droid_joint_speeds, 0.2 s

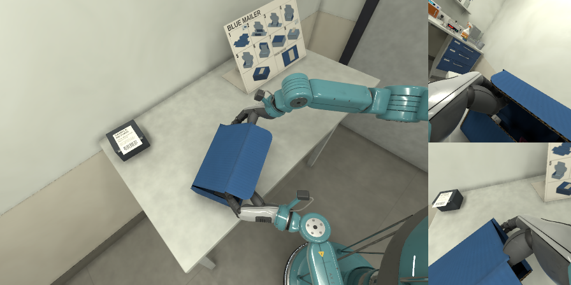R joints 59 12 -50 76 37 -71 98, 617 -12 135, 7 72 -69, 77 -48 -42, 96, tips 14 -3 125, 23 112 122, 5 110 124. L joints 11 12 -43 102 -65 -65 162, 523 124 109, 93 -32 -16, -33 -94 0, 0, tips 30 -49 121, 17 -76 129, 4 -50 123. Torso joints 360. Base. Camera 366 301 675, 45 -36 -82, -73 -68 -10

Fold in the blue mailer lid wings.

[0.00, 0.00, 0.00, 0.00, 0.00, 0.00, 0.00, 0.16, 0.000, 0.000, 0.000, 0.000, 0.000, 0.000, 0.000, 0.000, 0.000, 0.00, 0.00, 0.00, 0.00, 0.00, 0.00, 0.00, 0.99, 0.000, 0.000, 0.000, 0.000, 0.000, 0.000, 0.000, 0.000, 0.000, 0.000, 0.000, 0.000, 0.00]
